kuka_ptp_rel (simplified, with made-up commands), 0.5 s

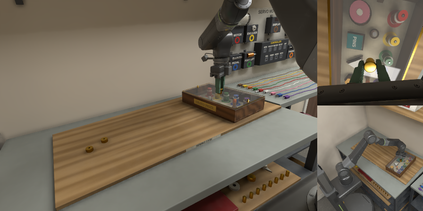R joints 17 59 57 0 63 -37, 661 -254 96, 1 0 -100, 35 -94 1, 27. Torso joints 522. Base. Camera 27 353 381, 85 -37 -38, -44 -90 -9

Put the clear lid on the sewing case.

PTP_REL {A1 -0.25, A2 -1.84, A3 4.08, A4 0.08, A5 -2.15, A6 0.22}
GRIP(20.8)
